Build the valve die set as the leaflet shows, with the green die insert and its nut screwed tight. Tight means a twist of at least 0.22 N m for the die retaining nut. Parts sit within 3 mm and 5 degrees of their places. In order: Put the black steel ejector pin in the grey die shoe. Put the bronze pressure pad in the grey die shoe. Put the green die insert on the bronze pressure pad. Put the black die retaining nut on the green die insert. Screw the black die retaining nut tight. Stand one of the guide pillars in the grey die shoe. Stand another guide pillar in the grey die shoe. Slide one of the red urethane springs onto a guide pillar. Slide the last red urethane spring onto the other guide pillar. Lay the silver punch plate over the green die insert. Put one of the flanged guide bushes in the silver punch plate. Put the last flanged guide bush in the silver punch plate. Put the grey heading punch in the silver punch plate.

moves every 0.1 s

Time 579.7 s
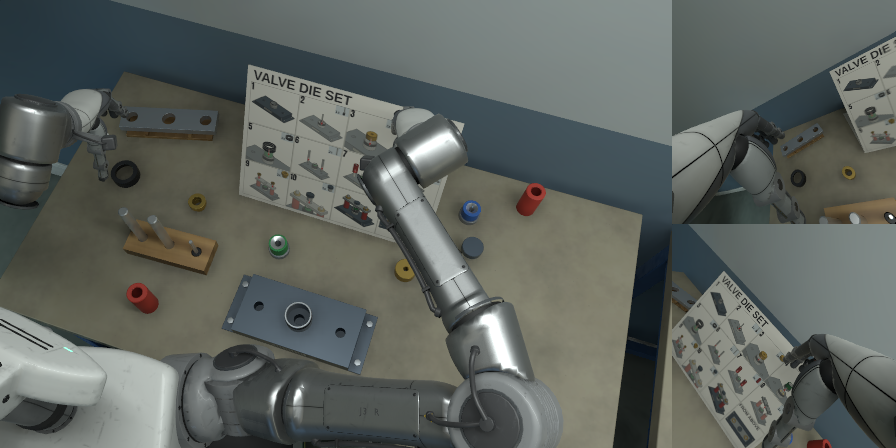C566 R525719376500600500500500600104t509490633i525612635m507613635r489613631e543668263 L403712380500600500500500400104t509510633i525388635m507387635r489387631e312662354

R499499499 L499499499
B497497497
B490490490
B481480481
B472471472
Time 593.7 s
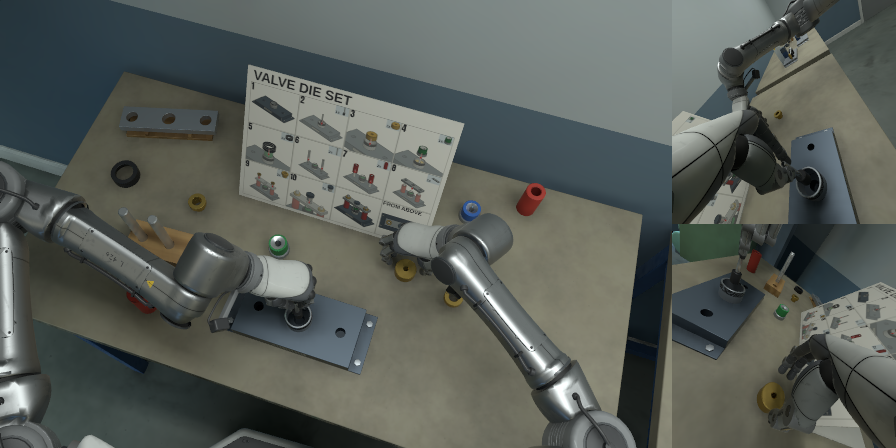C566 R532777350500600500412500547053t513516634i526586636m506585635r489543572e589732260 L479755323504600501401504490000t517460634i518441635m507451568r489454560e366702347

hold
hold
L498499500
L497499500
hold
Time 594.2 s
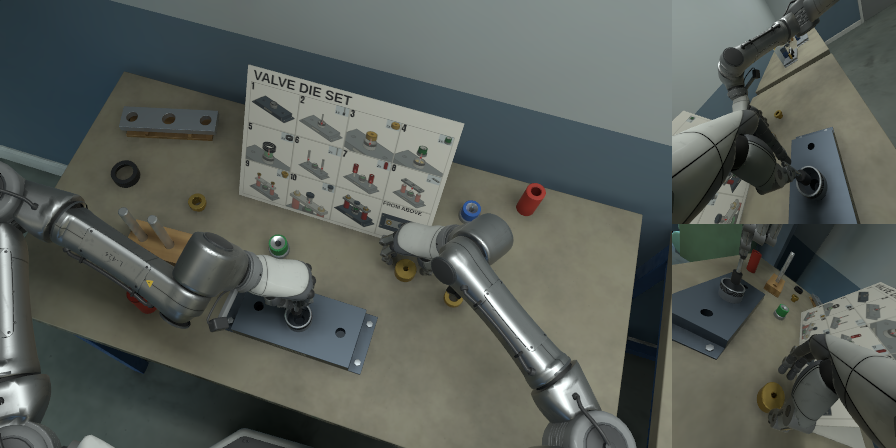C566 R532777350500600500412500547053t513516634i526586636m506585635r489543572e589732260 L479755323504600501401505490000t517460634i518441635m507451568r489454560e366702347

hold
hold
L499505499
L499512499499500499500
L499518500
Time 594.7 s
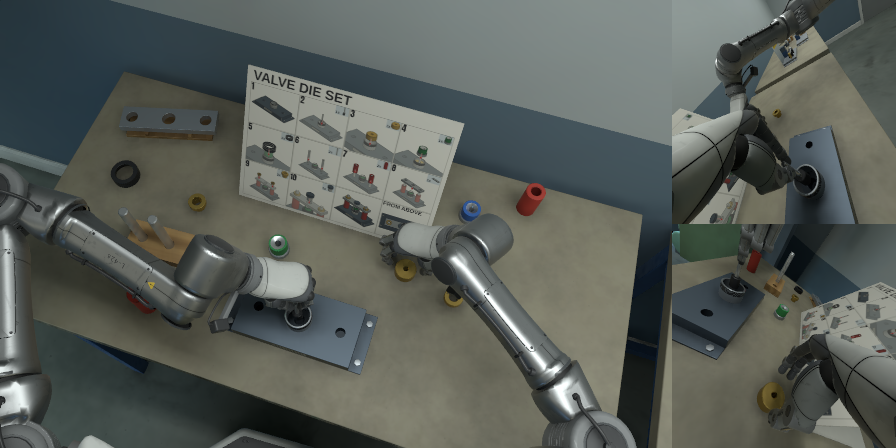C566 R532777350500600500412500547053t513516634i526586636m506585635r489543572e589732260 L479759323505600500401505490000t517460634i518441635m507451568r489454560e366704347

L499521500
L499516499
L499509499
L499504499
L499503498
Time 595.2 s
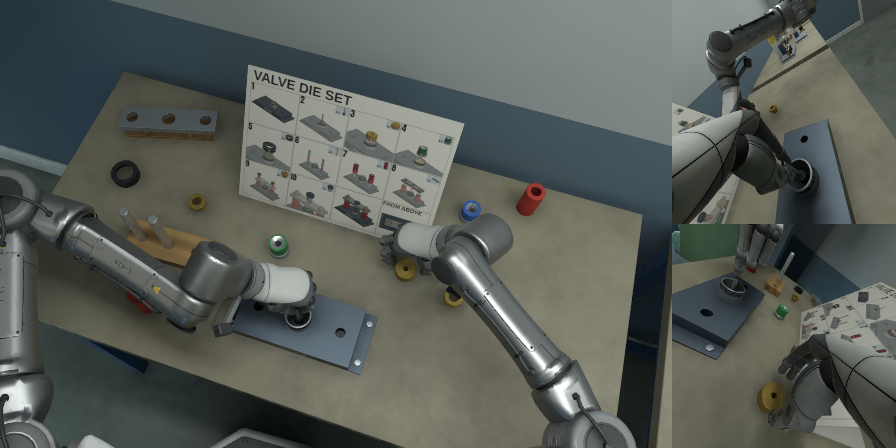C566 R532777350500600500412500547053t513516634i526586636m506585635r489543572e589732260 L479766324505600500401505490000t517460634i518441635m507451568r489454560e366711348

hold
L499500499
hold
hold
L498508499
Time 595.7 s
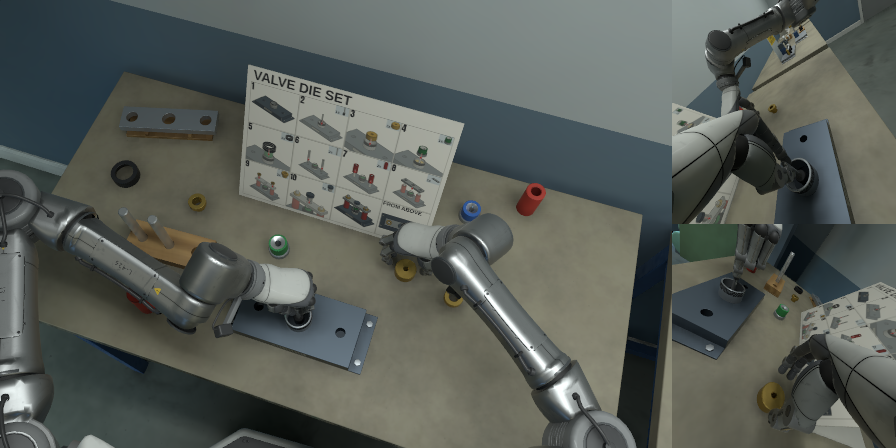C566 R532777350500600500412500547053t513516634i526586636m506585635r489543572e589732260 L479766323505600500401505490000t517460634i518441635m507451568r489454560e366712348

L498515499
L499513499
L499506499t501492498i501508498
Lt500497499i500503499
Lt500501500i500500499
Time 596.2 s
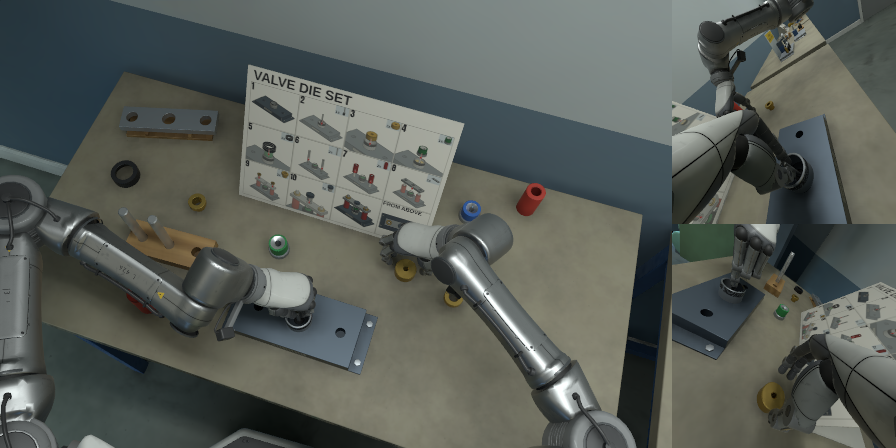C566 R532777350500600500412500547053t513516634i526586636m506585635r489543572e589732260 L479771323505600500401505490000t517461634i517441636m507451568r489454560e366717348

Li500499500
L499500500t500501500i500499500
Li500499500
Lt500503500i500497500
Lt499505500i499493500m500501503r500501503
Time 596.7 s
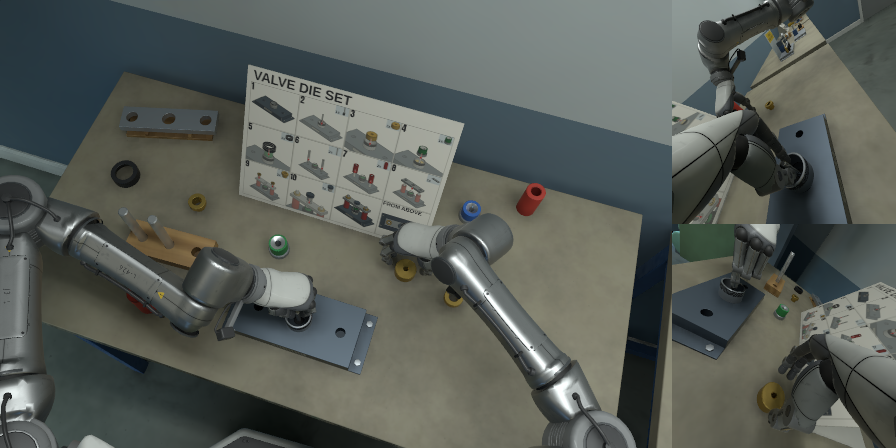C566 R532777350500600500412500547053t513516634i526586636m506585635r489543572e589732260 L479771323505600500401505490001t516463634i517439636m507451568r489454560e366717348

Lm500500505r500501506
Lt500502500m500503506r500501506
L499498499m500501507r500501506
L499490499t499504501i499496500m500499504r500501505
L499481499t500502501i500498500m500499504r500501505e498480500
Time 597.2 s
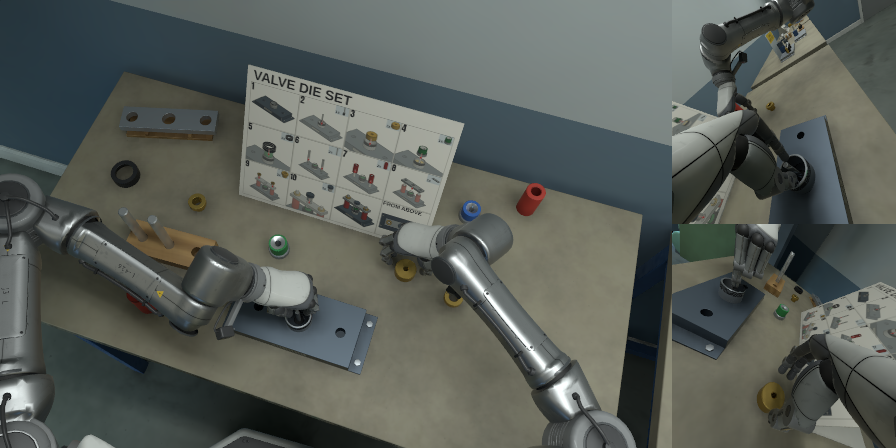C566 R532777350500600500412500547053t513516634i526586636m506585635r489543572e589732260 L479769324505600500401505490010t515468634i516431636m507453577r489456569e366716348

L499476499t499505500i500496500r500501503
L499477499t499506500i500494500m500500502
L499485499t499508500i500492500m500500502
hold
hold
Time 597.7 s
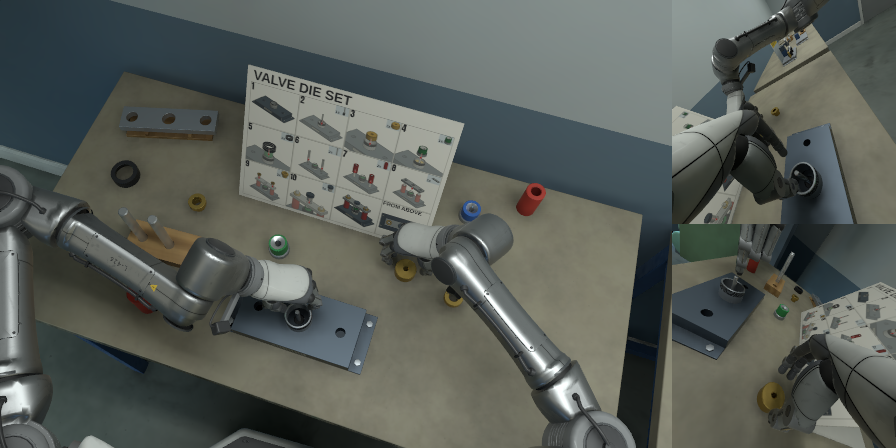C566 R532777350500600500412500547053t513516634i526586636m506585635r489543572e589732260 L479761323505600500401505490023t514477635i517422636m507453580r489457571e366707348

hold
hold
Lt499503501i500494501m499500505
Lt498513501i502484502m498495524
Lt496524500i506473500m498471546
Lt496527498i507475498m500446547
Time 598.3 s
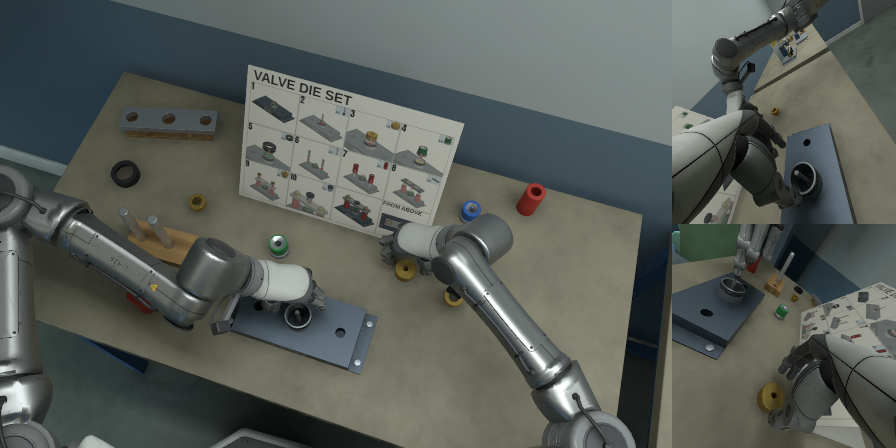C566 R532777350500600500412500547053t513516634i526586636m506585635r489543572e589732260 L479761323505600500401505490046t512489636i520405638m505448606r489457571e366707348

Lt497521497i504486498m502446529
Li504491498m501462509
Lm501481501
hold
Lm500497500
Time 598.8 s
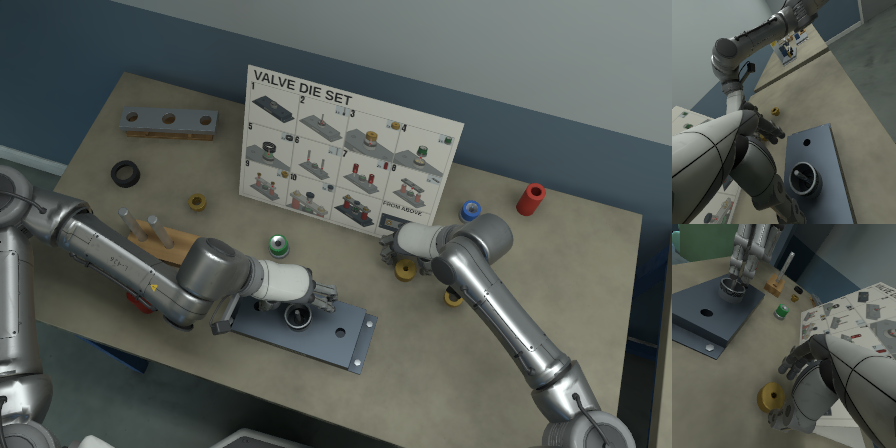C566 R532777350500600500412500547053t513516634i526586636m506585635r489543572e589732260 L479761323505600500401505490104t509510633i526388635m507388635r489457571e366707348

R499500499 L498499501t501495501i500504501m500502500
R499507500 L495496512t501492501i500508501m500506500
R499514501501500500500 L491495526500499501500t502489501i500511501m500509500
R499515501 L487500537500498502500t502490500i500511500m500511500
R499512500t500502500i500498500m500498500 L485506543500497502500t502490500i500510500m500511500
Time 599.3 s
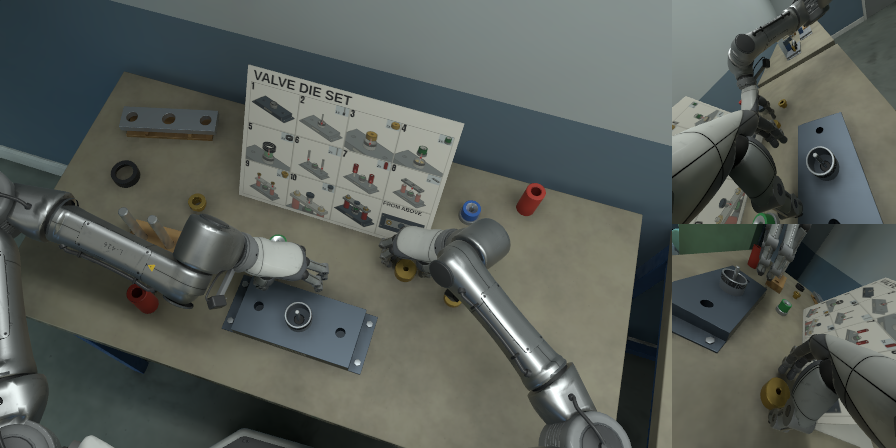C566 R532783351500600500412500547053t513516634i526586636m506585635r489543572e588735260 L475761336503600500401503488081t511497634i526401636m507398635r489457571e361704346

R499507499t501505500i500495500m500495500 L485510546500497501500t502490500i500510500m500511500
R499502499i500495500 L485512545500497501500t502489500i500511500m500511500
Rt501504500i500495500m500495500 L486513542500498502500t502489500i500511500m500511500e493499498
Rt501504500i500494500m500495500 L487514538500498502500t499500500i500499500m500501500
Ri500494500m500495500 L490516530501498501500t500494500i500502500m500503500r500500499
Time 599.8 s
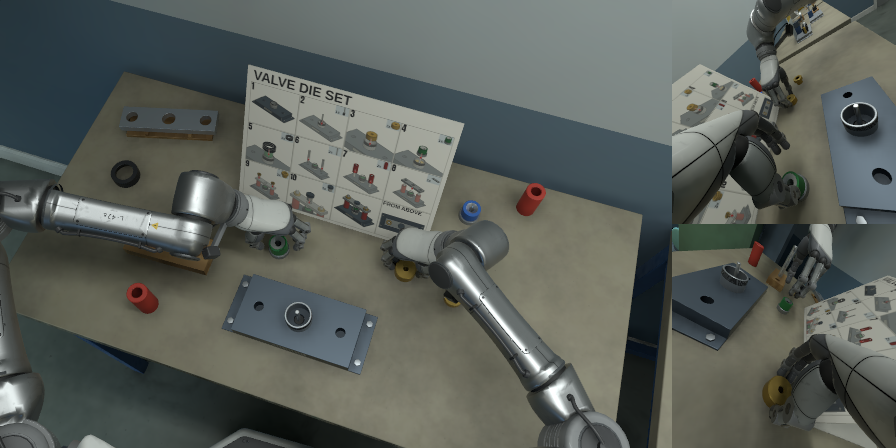C566 R532784351500600501412500547040t514522634i526578636m506577635r489543572e588735260 L468769359500600499401500484058t513486634i526412636m507411635r489457571e355705344

Rt500499500i500494500m500495500 L493517520t500501500i500502500r500500501
Rt500501500i500498500m500499500 L496510510501499500500t501496500m500505500r500500501
Rt501509499i499495499m500497499r500500498 L498503502t500498500m500502500r500500501
Rt502519497i499493498m500494498r500500497 L499499499t501488499i499505499m500505499r500500497
R499498499t502524494i499490497m500491496r500500497 Lt500499500i500501500m500502500r500500499
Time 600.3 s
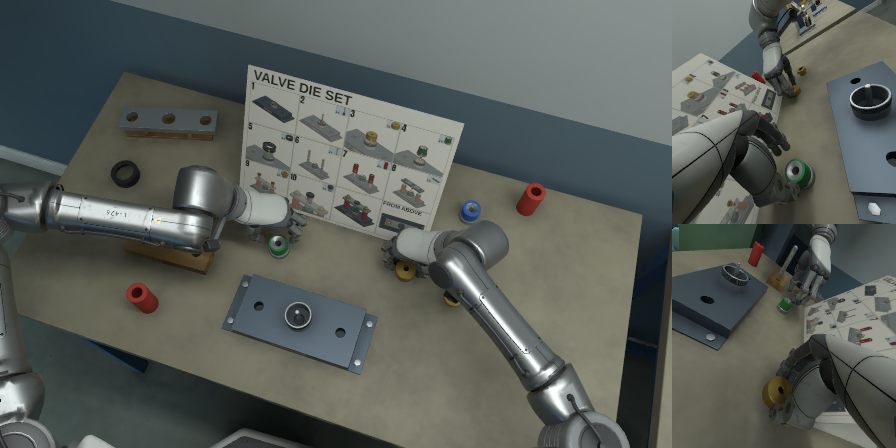C566 R532784351500600501412500547037t514523634i526576636m506575635r489543569e588735260 L466773363500600500401500483044t514478634i525418635m507416635r489457570e355708344

R499493499t502522495m500491497r500500497 Lt500494499i500504499m500505499r500500499
R499487499t502522494i498487497m500489496r500500497 Lt499505500i500499500m500500501r500500501
R499483499t502522495r500500497 Li500499500m500499500r500500501
R498483499t502522495i498487497m500489497r500501497
R499488499t502522495r500501497
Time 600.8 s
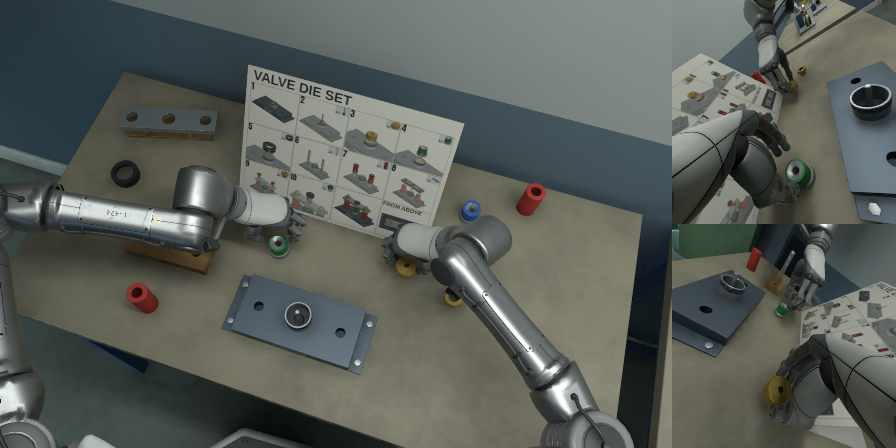C566 R532778351500600501412500547036t514523634i526576636m507575635r489544565e588733260 L466773363500600500401500483048t513481634i525417635m507417635r489457571e355708344

Rt502522495r500501497
Rt502522494r500501497
Rt502522494
Rt502522494r500501498
Rt502522494r500501499
R498498499t502522494r500502499
R498498500t502522494 L499499498
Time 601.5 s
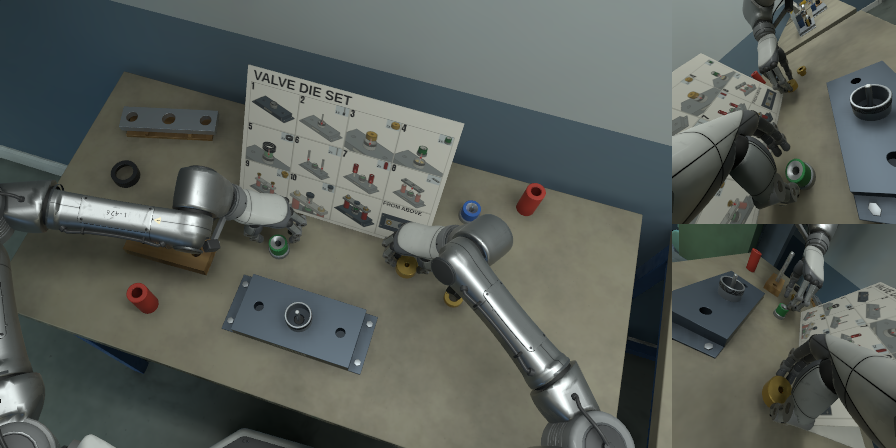C566 R532778351500600501412500547036t514523634i526576636m507575635r489546561e588733260 L466773363500600500401500483048t513481634i525417635m507417635r489457571e355708344

Rt502522494
Rt502522494
Rt502522495
Rt502522495
R493494496500499500500t502522495 L500504499
R482485490500496500500t502522494 L501513500
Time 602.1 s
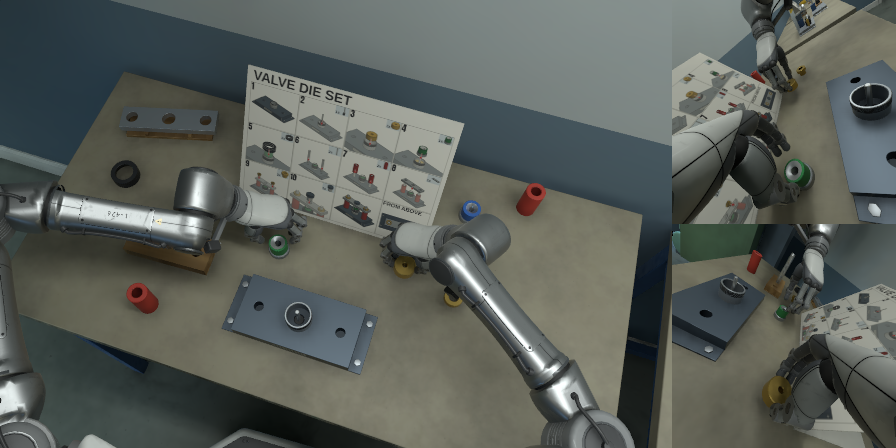C566 R530776350500600500411500546036t514523634i526576636m507575635r489547560e588732261 L467774363500600500401500483048t513481634i525417635m507417635r489457571e355708344

R470479484500493500500t502523494e498492507 L501518500
R460478480500492500500t502523494e497492509 L500517499500500500500
R456481478500492500500t502523494e496494511 L499511499t501497500i500503500m500503500
R455483477500492501500t502523494e494496514 L499505499500500500500t501495500i500505500m500505500
R455483477500491501500t502523494 Li500505500
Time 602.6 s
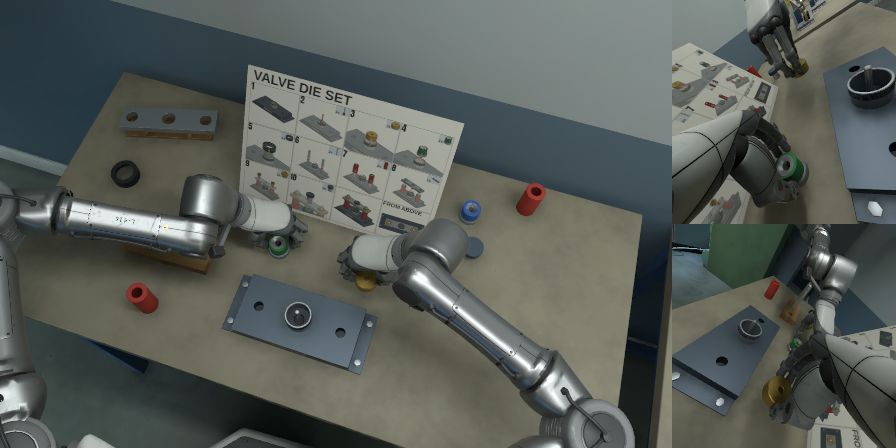C566 R508767339500600501405500532036t514523634i526576636m507575635r489547560e587728264 L467781363500600500401500483042t514478634i525421635m507420635r489457571e356713345

R454483477500491501500t502523494 Lt501496500i500505500m500505500
R455485477499491500500t502523494 Lt500497500i500505500m500504500
R456486477499492500500t502523494 Li500505500m500504500
R459489479500492501500t502523494 L499499499t500502500i500505500m500505500
R462492480500493501500t502523494 Li500505500
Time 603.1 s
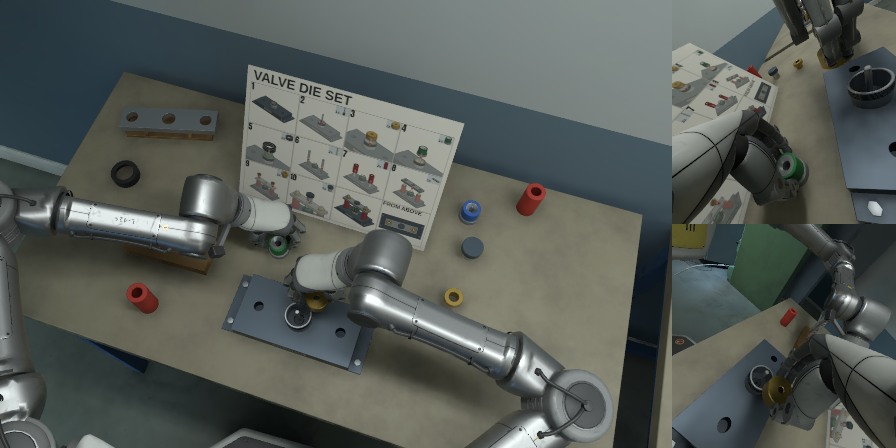C566 R488760328500600501402500518036t514523634i526576636m507575635r489547560e582727275 L467781363500600500401500483034t514476634i526426636m507426635r489457571e356713345

R469496484500494501500t502523494 Li500500499m500505500
R480502489500496501500t502523494 Li500499500m500505500
R490504494t502523494 L499496499t500499500i500502500m500500499
R496502497t502523494 L499490498t501491499i499506499m500503498r500500499
Rt502523494 L500486498t501487498i499508498m500504498r500500497
